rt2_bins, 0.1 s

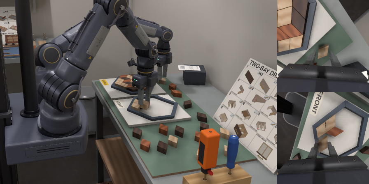R 426 -31 81, 0 0 -100, 87 49 0, 33. L 648 321 48, 0 0 -100, 75 66 0, 46. Base. Camera -65 -1374 707, 30 87 -38, 95 -32 3

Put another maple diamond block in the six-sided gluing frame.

0 128 128 124 128 128 128 191 128 128 128 128 128 128 148 128 128 128
